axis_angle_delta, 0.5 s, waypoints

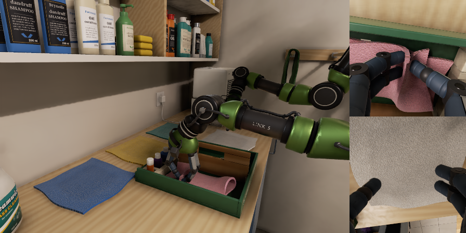R 549 -269 82, 0 1 -100, -14 -99 -1, 71, tips 0 -45 145, 12 44 147, -12 43 146. L 598 182 36, 0 0 -100, 100 3 0, 4, tips 0 10 143, 12 -11 145, -12 -12 145. Base. Camera 371 696 386, 43 -86 -27, -89 -45 2

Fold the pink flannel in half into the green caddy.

right position: 0.0 0.0 0.0; thumb: 0.0 0.0 0.0; index: 0.0 0.0 0.0; middle: 0.0 0.0 0.0
left position: 0.6 -0.1 1.9; rotation: 0.75 0.62 -0.23 0.5; gripper: 0.1; thumb: 0.0 -0.7 -0.3; index: 0.0 0.7 -0.2; middle: 0.0 0.6 -0.2
